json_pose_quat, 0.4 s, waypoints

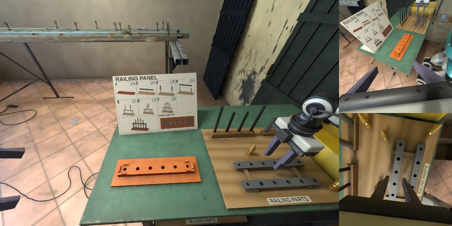R 438 -408 63, 0 0 -100, -100 -4 0, 48. L 302 351 231, 43 -56 -71, -80 -61 0, 128. Base. Camera 156 -1 525, 78 -1 -63, -1 -100 0
{"right": {"position": [0.438, -0.408, 0.063], "rotation": [0.000, -0.722, 0.692, 0.001], "gripper": 0.048}, "left": {"position": [0.302, 0.351, 0.231], "rotation": [0.169, 0.829, -0.411, 0.341], "gripper": 0.128}, "base": [0.000, 0.000, 0.000]}

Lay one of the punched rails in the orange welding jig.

{"right": {"position": [0.438, -0.408, 0.036]}}
